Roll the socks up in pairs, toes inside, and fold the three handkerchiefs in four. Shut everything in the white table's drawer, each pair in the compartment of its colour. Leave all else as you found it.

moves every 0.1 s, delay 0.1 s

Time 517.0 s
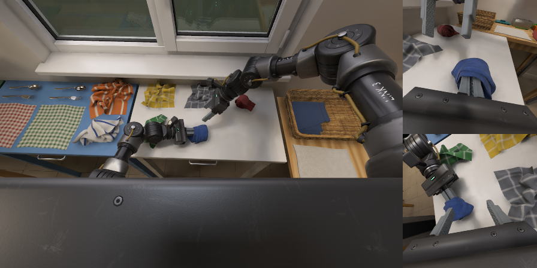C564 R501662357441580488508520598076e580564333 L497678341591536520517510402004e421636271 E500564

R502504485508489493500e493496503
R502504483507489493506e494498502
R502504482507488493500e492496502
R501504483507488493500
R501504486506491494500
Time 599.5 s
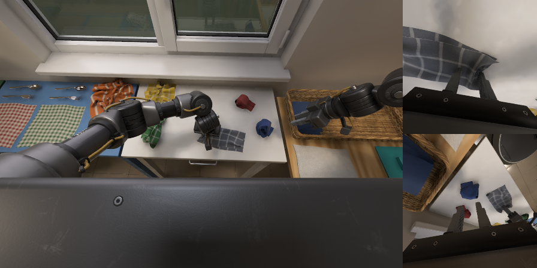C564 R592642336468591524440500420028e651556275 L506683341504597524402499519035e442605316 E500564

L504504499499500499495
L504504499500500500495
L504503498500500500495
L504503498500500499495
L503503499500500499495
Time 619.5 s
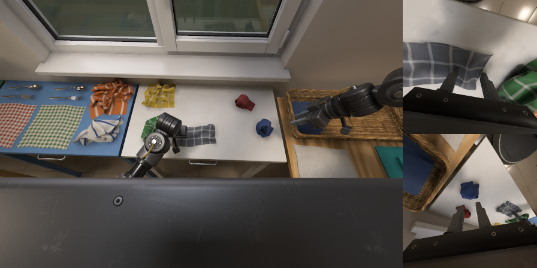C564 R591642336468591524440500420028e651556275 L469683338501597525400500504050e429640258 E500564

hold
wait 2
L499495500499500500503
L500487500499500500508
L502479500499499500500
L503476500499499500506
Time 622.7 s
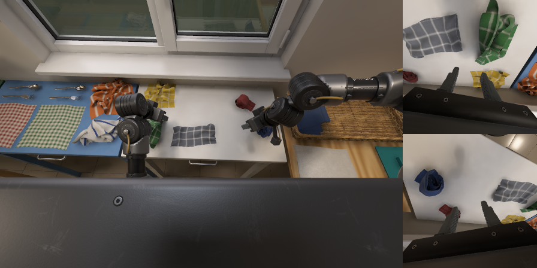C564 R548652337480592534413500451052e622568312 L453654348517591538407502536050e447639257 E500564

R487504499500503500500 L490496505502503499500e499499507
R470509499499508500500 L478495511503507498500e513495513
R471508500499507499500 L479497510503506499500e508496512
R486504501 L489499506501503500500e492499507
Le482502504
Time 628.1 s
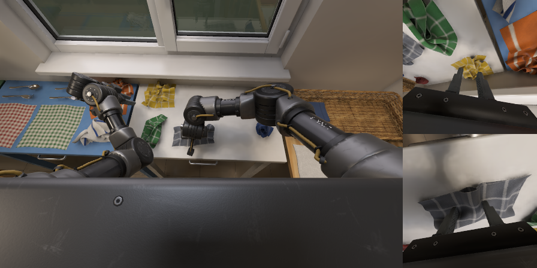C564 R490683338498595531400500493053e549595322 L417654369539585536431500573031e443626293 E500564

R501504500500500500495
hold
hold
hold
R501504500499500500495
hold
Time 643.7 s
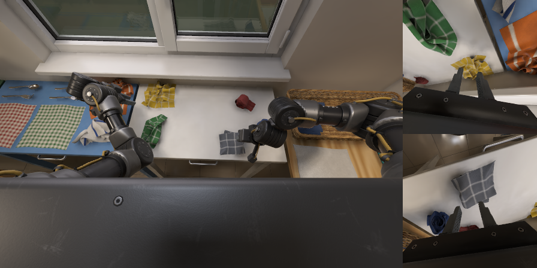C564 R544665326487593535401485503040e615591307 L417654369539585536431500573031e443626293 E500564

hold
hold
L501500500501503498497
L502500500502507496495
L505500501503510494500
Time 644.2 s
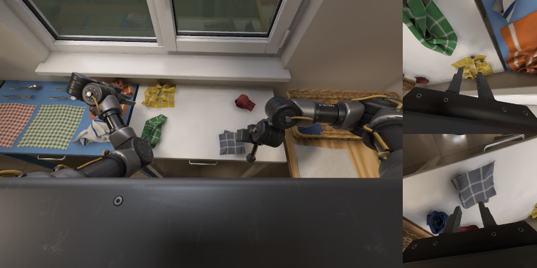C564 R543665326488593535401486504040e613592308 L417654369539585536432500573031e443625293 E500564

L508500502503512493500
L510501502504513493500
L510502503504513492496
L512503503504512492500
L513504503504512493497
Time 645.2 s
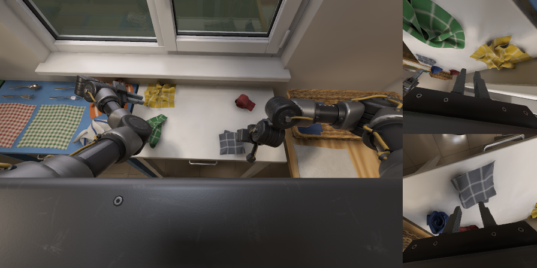C564 R543665326488593535401486503040e613591308 L429657372574564520472502596019e444614307 E500564

L517507506502507497497
L519511507500500503500
L521514510498494509500
L527517511497491512500
L526517512497490511500
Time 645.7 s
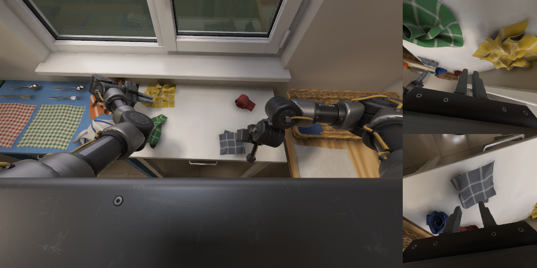C564 R544665326488593535401486504040e613591308 L440662376575565515479501598012e447612308 E500564

L517511507498494507500
L505504503499498503503
hold
hold
L500499500500500500497
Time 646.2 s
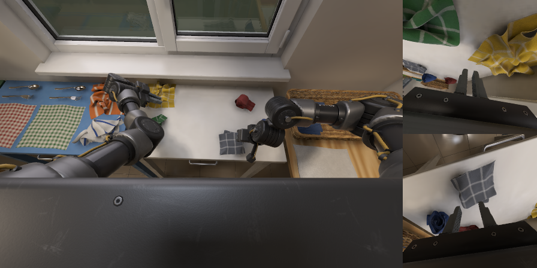C564 R543665326488593535401486503040e613591308 L447667379565573519470501596012e453614305 E500564

Le496499502
Le493497504
Le492498503
L499500500500500500500e503501498
Le508503493
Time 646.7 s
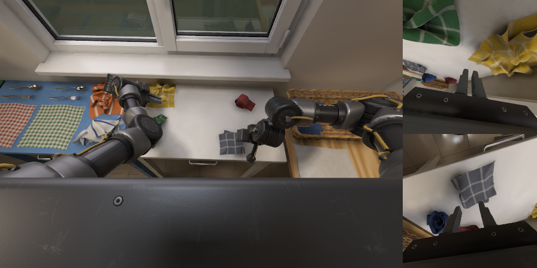C564 R543665326488593535401486504040e613591308 L447667379566573519470501595010e451613306 E500564

Le477498506
Le467497511
Le458497513
L503503502500498501503e501501499
L513512506498495505503e507504493
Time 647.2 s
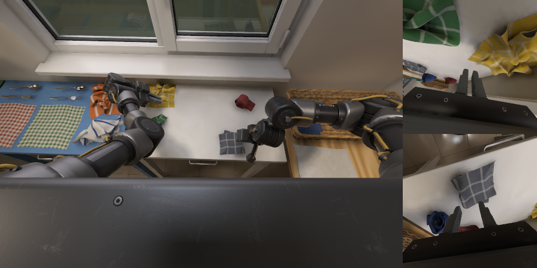C564 R543665326488593535401486503040e613592308 L447667379565573519470501595010e453614305 E500564

L522519509497492510503e454515494
L522523510497491512495e450519490
L525525507497490511500e456519488
L528527499497492507500
L518521496497496504500
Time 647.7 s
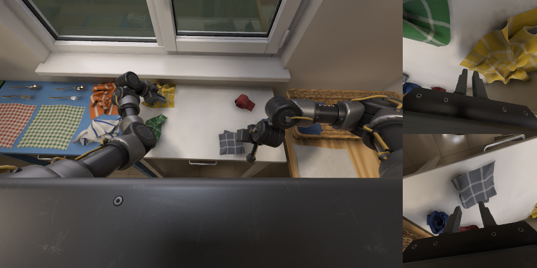C564 R543665326488593535401486503040e613592308 L450674385551583522461499592013e444619302 E500564

L505508500499498502500
hold
hold
hold
hold
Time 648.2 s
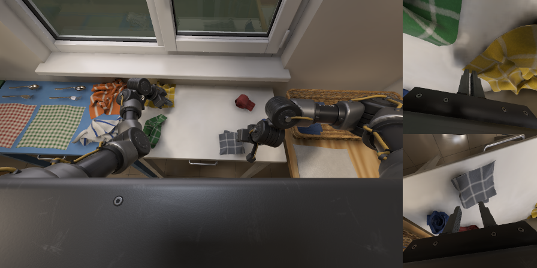C564 R543665326488593535401486503040e613592308 L457681384545587522456500590005e440621300 E500564

hold
hold
hold
L500501500
hold
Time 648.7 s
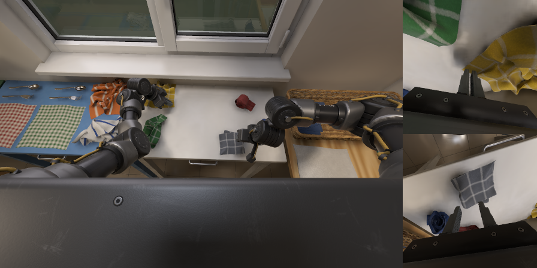C564 R543665326488593535401486503040e613592308 L457681384545587522456500590005e441621300 E500564

L500502500
L500503500
L500503500
L499503500
hold
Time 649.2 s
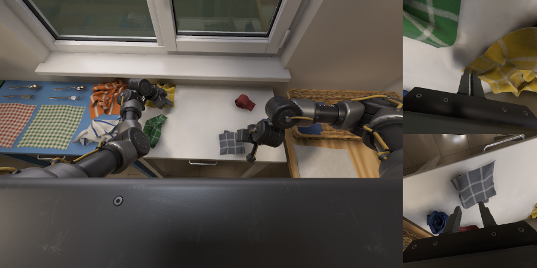C564 R543665326488593535401486504040e613592308 L457682384545587522456500590005e440621300 E500564

hold
hold
L503500499
L508500499
L514501498
L519501497
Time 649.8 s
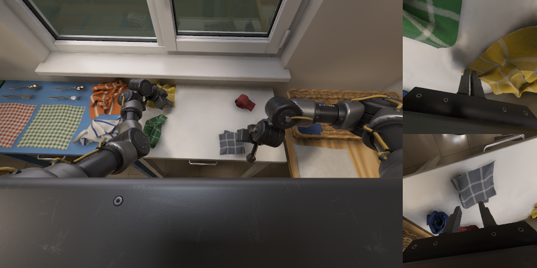C564 R544665326488593535401486504040e613592308 L458682384545587522456500590005e441621299 E500564

L521502497
L521501497
L519498495499500500500
L518497495
L518497496
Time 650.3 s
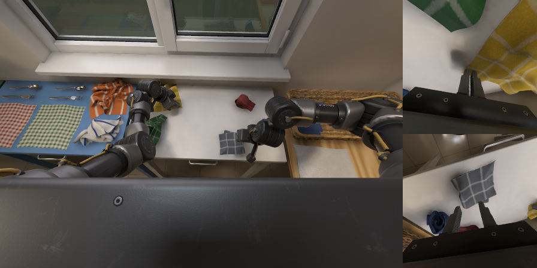C564 R543665326488593535401486503040e613592308 L469682383545587522456500590005e446622297 E500564

L519498497
L521500497
L521501497
L521501497
L521501497
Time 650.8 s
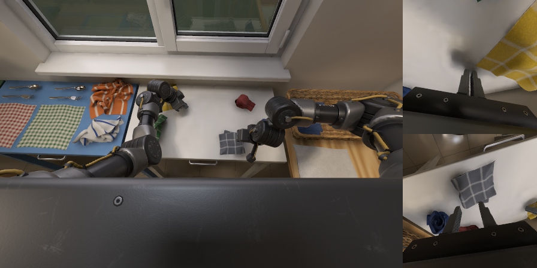C564 R543665326488593535401486503040e613591308 L478682381545587522456500590005e451623295 E500564

L518501497
L514501498
L508501499
hold
hold
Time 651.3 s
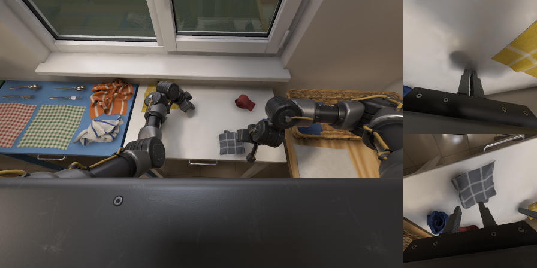C564 R543665326488593535401486503040e613591308 L487682380545587522456500590005e454623294 E500564

L500500500
hold
R498498501501498500500 L499495500501500499503
R495495503502494499500 L496486499e498501498
R494494504502493498500 L496486498e493501501
R496496502 L497493499500500499500e487500505
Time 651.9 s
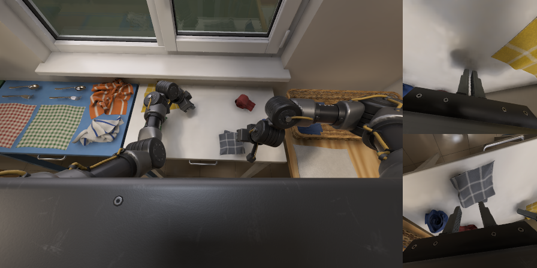C564 R543665327487593535401486501040e613591308 L487681380545586522456500590007e454623293 E500564

Le482499508
Le480497510
R500500500500500500497 L500499500500500500505e479496510
R495497504502495499500 L495490499500500499500e485498506
R488493509504489498500 L489478497501500497503e495500502
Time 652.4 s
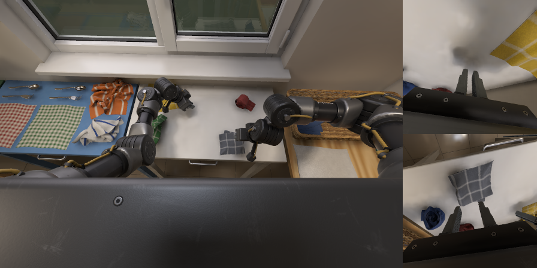C564 R542663328487592536401488496040e612591310 L486678379546586523456500590012e445623297 E500564

R483491514505485497500 L483472497502500496500e501500500
R480491516506484496500 L479473497502501497504
R478493518506484496500 L477479497501501497500
R478495520506484496497 L475483498501500496500
R478498519505485498500 L474489500501499497500e510494506
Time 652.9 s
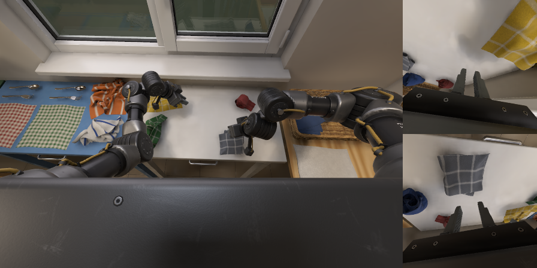C564 R533660335483590540405495470037e606590314 L477665378550583525456499590019e443622298 E500564

R480499517503487499500 L474494499e526492504
R482500515502488500500 L477499497500499500504e528491504
R479501519502487501500 L469501497500498501500e519491506
R474504524502486501497 L458502497499497501500e510490509
R470504528502485502500 L451501497499496501500e503489511
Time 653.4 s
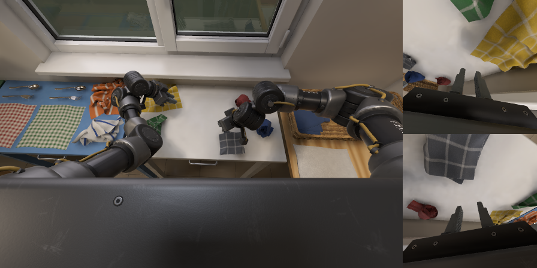C564 R521659345474588540415499447034e602590316 L462662377551581528453499589023e451618301 E500564

R468506529502485502500 L449502497499496501500e498492509
R468507529502485502500e478498511 L451502497499497501500e493497506
R467508530502485502497e473497512 L454502497499497501504e488500503
R464509530502486502500e467498512 L460502498499495502500e486503500
R462510528502488501500 L469504499498494502500
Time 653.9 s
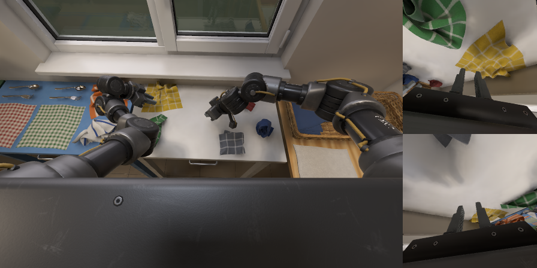C564 R505663360461586534434499425028e591590321 L437663376549582530448500585023e449615305 E500564

R461511526501492501500 L477507500498493503500
R461513525 L483510501498493503500
R460515524 L486514501498492503500
R460515522 L488516502498492503500
R460516520 L490518503498492503500
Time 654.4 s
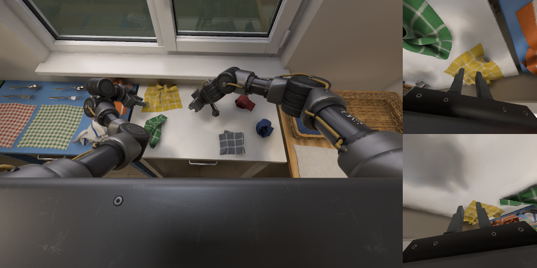C564 R484670375456585530443499418028e566591325 L425668377541585533438500578027e441620301 E500564

R461517518 L492519503498492502500
R467515514 L495517503498494502500
R476512509 L498513502499496502500
R486507505e448493483 L500508501500497501500
R494502503e472495490
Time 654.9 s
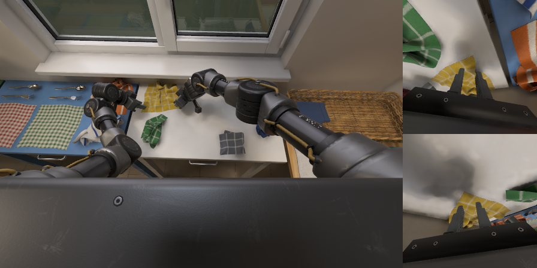C564 R466678383456585529443499417028e532590319 L422677378533588534429500570027e433626294 E500564

Re492498497 L500500500
hold
hold
hold
hold
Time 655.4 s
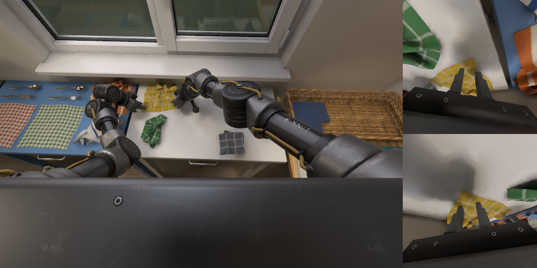C564 R464678384456585530443499418028e524589317 L422678378533588534428500569027e432626293 E500564

R500500498
R500501499
hold
hold
hold
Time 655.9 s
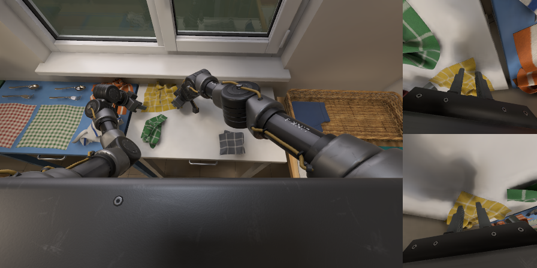C564 R464678384456585530443500418028e524589317 L422678378533588534428500569027e432626293 E500564

hold
hold
R500499500e506498504
Re508497506
hold
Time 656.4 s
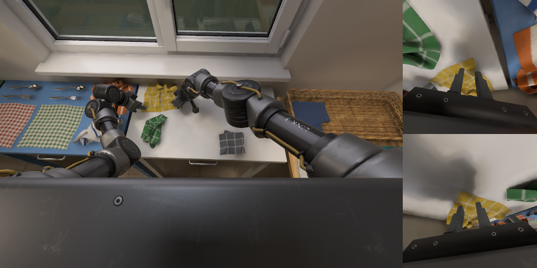C564 R464678384456585530443500418028e525589317 L422678378533588534428500569027e432626293 E500564

Re504495504
hold
R501501499e503495504
R500503500 L500503500
R501504501501500501500 L501505500
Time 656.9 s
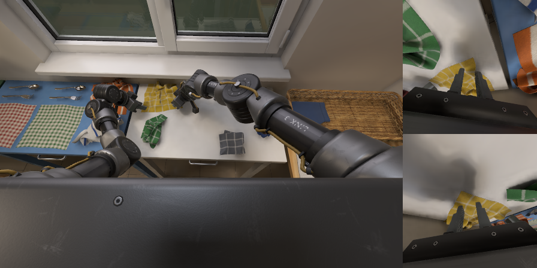C564 R464678384456585530443500418028e527587319 L422678378533588534428500569027e432626293 E500564

R500505501502500502500 L501508500
R501506502 L501509500
R500506502501500501500 L501508500
R500504502 L501504500
L500502500
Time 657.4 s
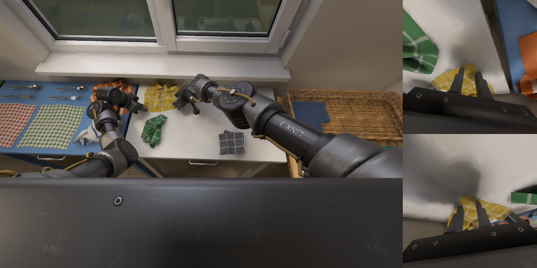C564 R465681385455583532443500418028e525590317 L422682378533588534428500569027e430627292 E500564

hold
hold
hold
hold
hold
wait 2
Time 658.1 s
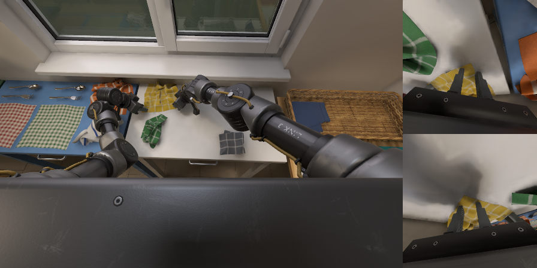C564 R465682385455583532443500418028e524591315 L422682378533588534428500569027e430627292 E500564

hold
R500502501 L501501500
R500504501 L501503501
R498503500 L501504501
R498503500500500500495 L501504501499500500495
hold
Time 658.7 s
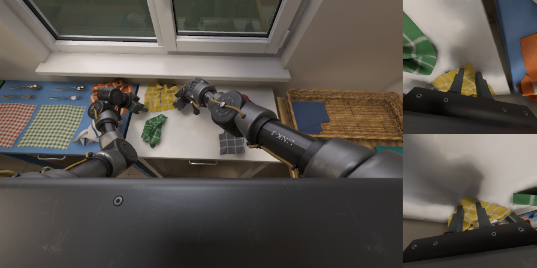C564 R465682386455583532443501418028e521594313 L422683379533588534428500569027e429627293 E500564

R500501501 L500501501500500500500
R500501501500500500497 L500501501500500500497
hold
hold
hold
R501502499e504497504 L500502500
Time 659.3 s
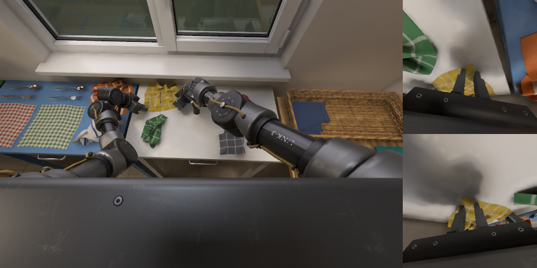C564 R465682386454583532443501418020e521594312 L422682379533588534428500569019e429627292 E500564

R501502498500500500495e507495507 L500503500500500500495
Re506496506
R501502500499500500497 L500503501500500500497
R500502500e500500500
Re502499502
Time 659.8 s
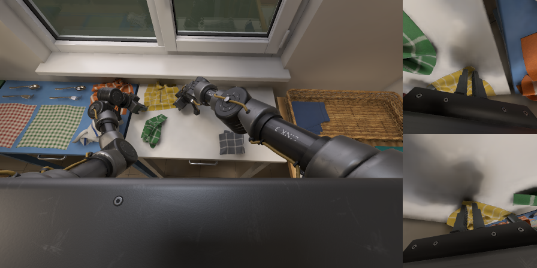C564 R465682386454583533443501418013e522593314 L422683379533588534428500569011e429627293 E500564

hold
hold
hold
R500502500500500499497 L499503500500500501497
R500502500500500499505
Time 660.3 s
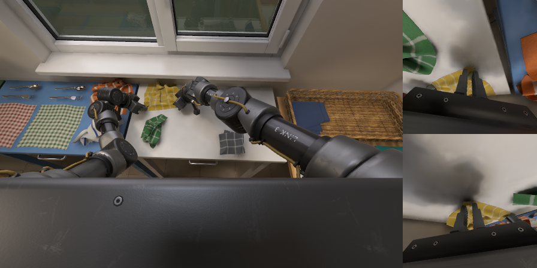C564 R465682386454583532443500418013e523592315 L422682379533588535428500569011e429627293 E500564

R500502500500500500507
R501502500
hold
hold
hold
